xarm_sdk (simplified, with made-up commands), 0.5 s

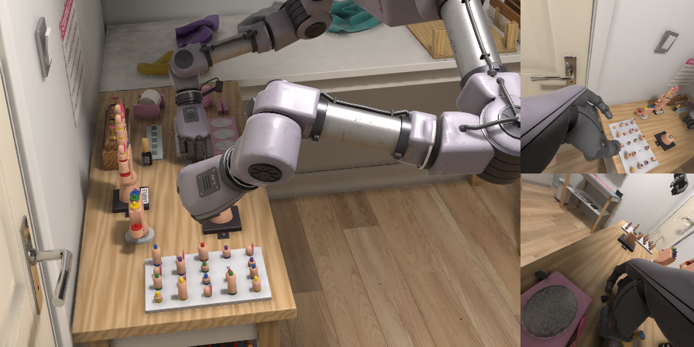R 311 -386 0, 0 0 -100, 9 100 0, 13, tips 15 27 108, 23 66 109, 5 43 74, -11 40 66, -27 38 60. L 441 312 310, -29 -67 -69, -96 25 16, 24, tips 15 -20 125, 23 -73 125, 5 -43 74, -11 -40 66, -27 -38 59. Base. Camera 675 1431 949, -24 -85 -47, -96 29 -5
right.set_servo_cartesian([311.3, -386.0, -0.3, -180.0, 0.0, 174.8])
right.set_gripper_position(116)
right.move_thumb(15.5, 26.7, 108.2)
right.move_index(22.6, 66.2, 109.5)
right.move_middle(5.0, 43.5, 74.1)
right.move_ring(-11.3, 39.6, 66.2)
right.move_little(-27.0, 37.6, 59.5)
left.set_servo_cartesian([440.6, 311.7, 310.0, 167.2, -45.2, -95.4])
left.set_gripper_position(208)
left.move_thumb(14.8, -19.6, 124.8)
left.move_index(22.8, -72.7, 125.2)
left.move_middle(5.0, -43.4, 74.4)
left.move_ring(-11.3, -40.4, 66.0)
left.move_little(-27.1, -38.0, 59.5)
base.move(0.0, 0.0, 0.0)

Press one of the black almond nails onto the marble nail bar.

right.set_servo_cartesian([311.2, -386.1, -2.9, -180.0, 0.0, 174.8])
right.set_gripper_position(118)
right.move_thumb(15.6, 27.1, 108.2)
right.move_index(22.5, 66.3, 109.4)
right.move_middle(5.0, 43.2, 74.9)
right.move_ring(-11.3, 40.4, 66.4)
right.move_little(-26.7, 37.3, 59.9)
left.set_servo_cartesian([440.4, 311.7, 310.0, 167.2, -45.2, -95.4])
left.set_gripper_position(207)
left.move_thumb(14.5, -19.4, 124.4)
left.move_index(22.6, -72.7, 125.2)
left.move_middle(5.0, -43.4, 73.8)
left.move_ring(-11.3, -40.2, 65.6)
left.move_little(-26.9, -38.0, 59.5)
base.move(0.1, 0.0, 0.0)
